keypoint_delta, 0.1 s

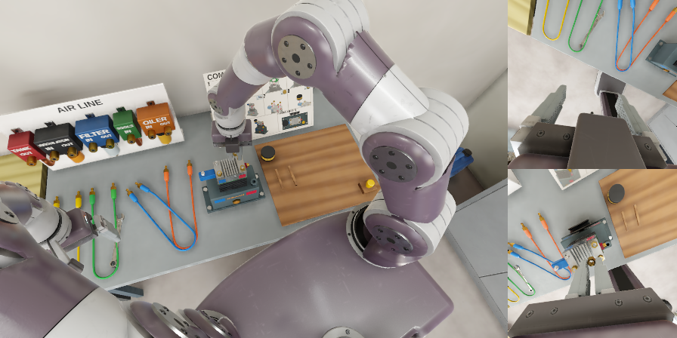R -49 647 400, 1 100 0, 100 -1 4, 14. L -338 584 132, 0 100 0, 85 0 52, 94. Base. Camera 906, 0 88 48, 100 0 0

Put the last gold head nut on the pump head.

R458500498513499495483500505 L499500500 B500500500
